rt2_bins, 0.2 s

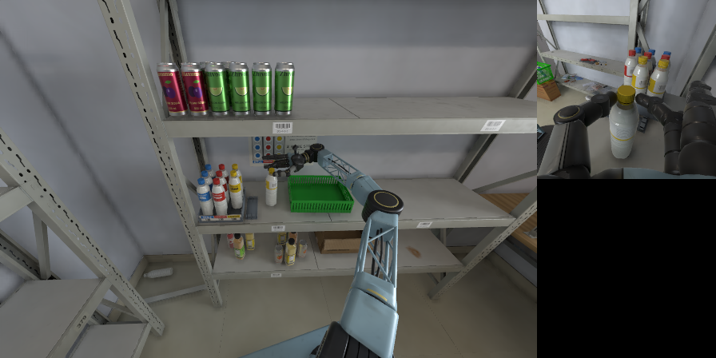R 813 -68 1145, -18 97 -17, 98 18 0, 30, tips 0 -27 175, 30 108 170, 0 25 177, -30 104 173. Base. Head -15 34. Camera 25 179 1651, 80 -22 -56, -27 -96 0

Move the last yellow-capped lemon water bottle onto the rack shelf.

0 128 128 128 128 128 128 180 128 124 129 128 134 124 128 130 128 128 134 123 128 128 128 128 128
